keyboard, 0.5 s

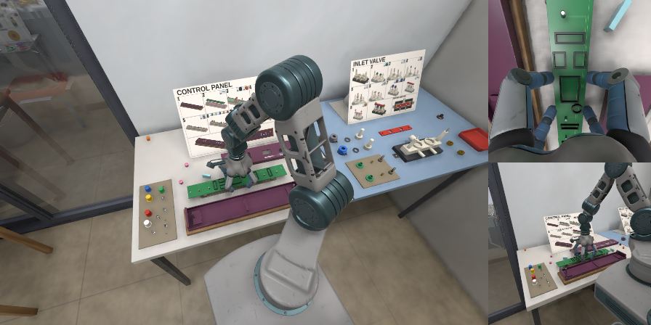R -25 734 475, 0 100 0, 49 0 87, 80, tips 0 -49 157, 50 0 157, 0 50 157, -49 0 157. Base. Head -23 52. Camera 760, 0 79 61, 100 0 0

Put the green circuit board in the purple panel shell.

> d1 r47 s21 x15
